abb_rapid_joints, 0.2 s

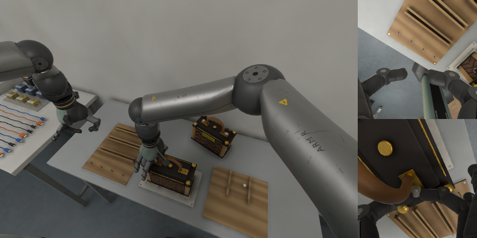R joints 93 -14 -115 79 -65 7 44, 444 136 132, 1 0 -100, -76 65 -1, 8, tips 0 -15 127, 23 78 145, 0 11 128, -23 79 145. L joints 116 64 -122 106 -79 8 -125, 483 402 253, 0 0 -100, 27 -96 0, 25, tips 0 22 129, 23 -98 133, 0 -21 131, -23 -103 129. Torso joints 861. Base. Camera 130 9 761, 66 6 -75, 9 -100 0
T_ROB_R: MoveAbsJ [93.0,-14.0,-114.9,78.8,-65.2,7.1,44.0], vmax, fine, tool0;
T_ROB_R: g_MoveTo 8.2;
T_ROB_R: Set_thumb [0.0,-15.2,126.5];
T_ROB_R: Set_index [23.0,77.9,145.1];
T_ROB_R: Set_middle [0.0,10.7,128.0];
T_ROB_R: Set_ring [-23.0,78.9,144.9];
T_ROB_L: MoveAbsJ [116.0,63.9,-122.2,105.7,-78.6,8.2,-125.1], vmax, fine, tool0;
T_ROB_L: g_MoveTo 25.5;
T_ROB_L: Set_thumb [0.0,22.1,128.9];
T_ROB_L: Set_index [23.0,-97.9,133.3];
T_ROB_L: Set_middle [0.0,-21.0,130.9];
T_ROB_L: Set_ring [-23.0,-102.5,129.3];
Set_torso [861.2];
Set_base [0.0,0.0,0.0];

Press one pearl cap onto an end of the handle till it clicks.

T_ROB_R: MoveAbsJ [92.9,-13.9,-115.0,79.0,-65.4,7.2,44.0], vmax, fine, tool0;
T_ROB_R: g_MoveTo 0.0;
T_ROB_R: Set_thumb [0.0,2.2,117.3];
T_ROB_R: Set_index [23.0,77.8,145.2];
T_ROB_R: Set_middle [0.0,-16.0,110.5];
T_ROB_R: Set_ring [-23.0,78.5,145.1];
T_ROB_L: MoveAbsJ [116.2,63.9,-122.2,105.7,-78.8,8.3,-125.1], vmax, fine, tool0;
T_ROB_L: g_MoveTo 25.6;
T_ROB_L: Set_thumb [0.0,22.0,128.9];
T_ROB_L: Set_index [23.0,-101.8,129.4];
T_ROB_L: Set_middle [0.0,-21.0,131.0];
T_ROB_L: Set_ring [-23.0,-102.2,128.9];
Set_torso [860.1];
Set_base [-0.1,0.1,0.0];
